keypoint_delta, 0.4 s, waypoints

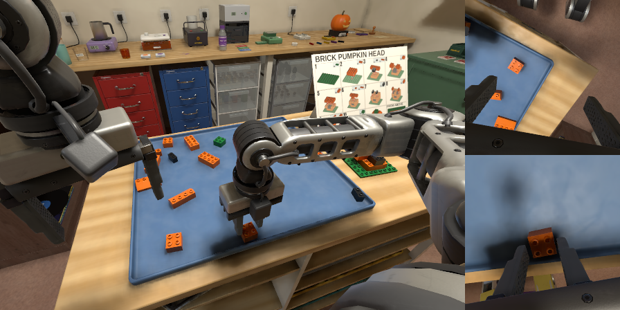R 35 398 261, 0 100 0, 92 0 39, 37. L -158 225 171, 0 100 0, -84 0 -55, 110. Base. Camera 1223, 0 62 78, 100 0 0

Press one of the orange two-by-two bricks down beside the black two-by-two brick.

R499506500502500500502500500 L499499499 B500500500
